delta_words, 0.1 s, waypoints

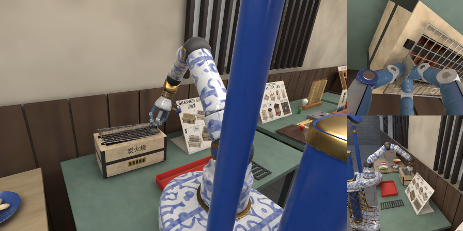R -71 447 941, -34 92 -19, -80 -39 -46, 2, tips 0 -9 148, 6 7 142, -6 7 142. Base. Camera 625, 2 38 92, 100 -5 0

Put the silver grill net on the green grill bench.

R up 30 tipaway 0 close 2t500519489i489490491m510489491 B500500500
